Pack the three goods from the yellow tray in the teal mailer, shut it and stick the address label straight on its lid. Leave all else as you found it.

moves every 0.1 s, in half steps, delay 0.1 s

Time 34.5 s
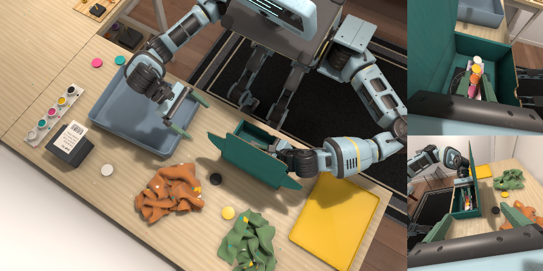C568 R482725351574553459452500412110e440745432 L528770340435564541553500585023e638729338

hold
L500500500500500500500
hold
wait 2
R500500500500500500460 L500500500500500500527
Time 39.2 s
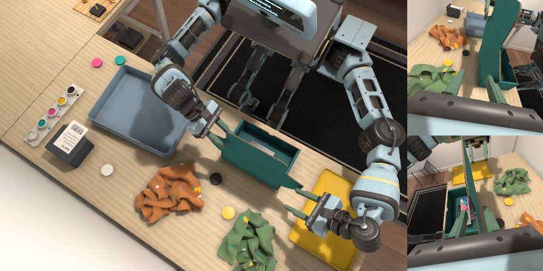C568 R506731336567562459448500415036e453741419 L551740292432553550559500580050e619723334

R513512491
hold
hold
hold
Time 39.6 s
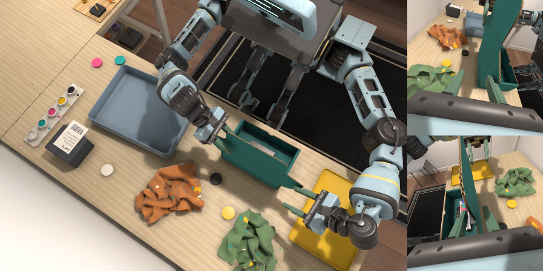C568 R509735333567562459448500415036e455743418 L550741293432553550559500581050e620723334

R500500500500500500464
R500500500
hold
hold
hold
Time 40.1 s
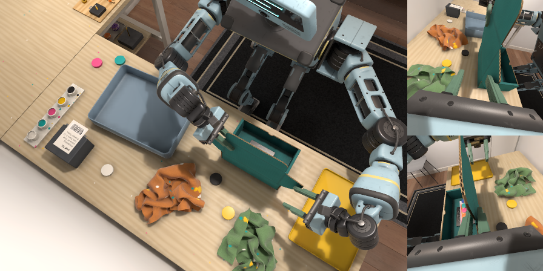C568 R509735333567562459448500415005e455743418 L550741293432553550559500581050e620723334

hold
L503500505
L506500512
L512500523
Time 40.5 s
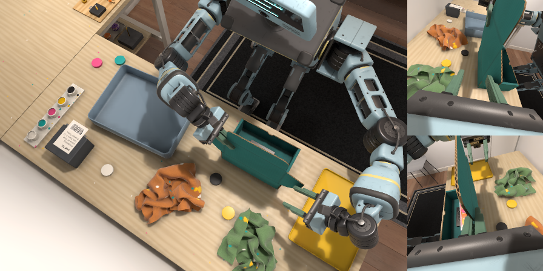C568 R509735333567562459447500415003e455743418 L550741294432553550559500581050e621723334

L516498535
L512500545
L503500550
L491500552
